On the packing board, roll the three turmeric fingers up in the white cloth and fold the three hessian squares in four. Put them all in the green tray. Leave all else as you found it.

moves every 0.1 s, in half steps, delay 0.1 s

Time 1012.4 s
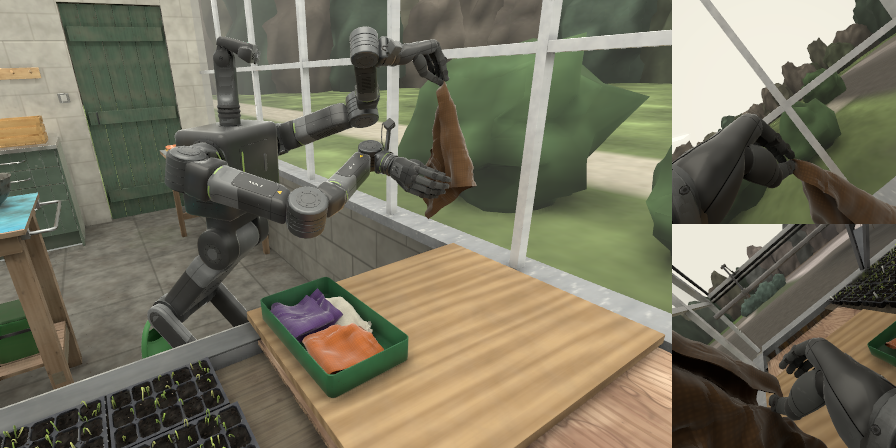C521 R570570505596528491490500400042t515518624i521575625m504576625r488576622l472578609e481579476 L571509524564574519429567479000t515466624i522452625m504454625r488453622l472451609e521530577

R515496493e504482497
R515498491e504484497
R509498494e503484495
R505498495e503486495
R502496498
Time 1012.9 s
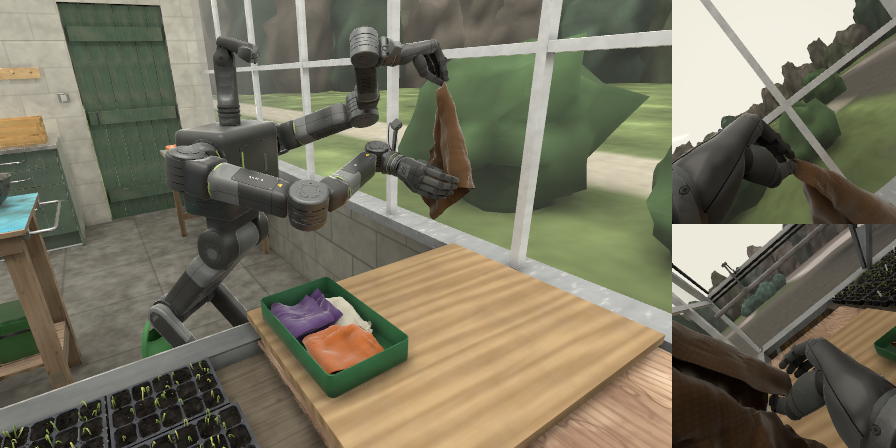C521 R574570503596528491491500400042t515518624i521575625m504576625r488576622l472578609e482574475 L571509524564574519429567479000t515466624i522452625m504454625r488453622l472451609e521531577

hold
hold
hold
hold
hold
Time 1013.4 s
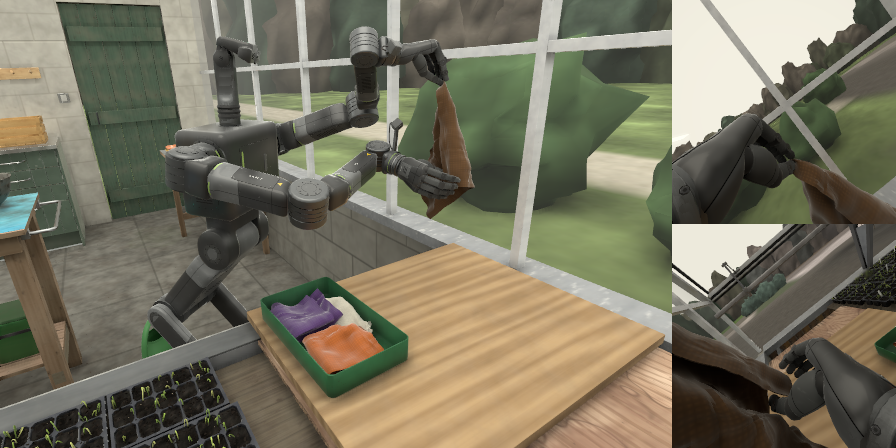C521 R574569503596528491491500400042t515518624i521575625m504576625r488576622l472578609e482574475 L570509524564574519429567479000t515466624i522452625m504454625r488453622l472451609e521530576

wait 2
Rt500501500i500499500m500498500r500498500l500498500
Rt500505500i500495500m500495500r500494500l500494500
hold
Rt500504500i500495500m500495500r500494500l500494500
Rt500504500i500495500m500495500r500494500l500495500
Ri500495500m500495500r500494500l500495500
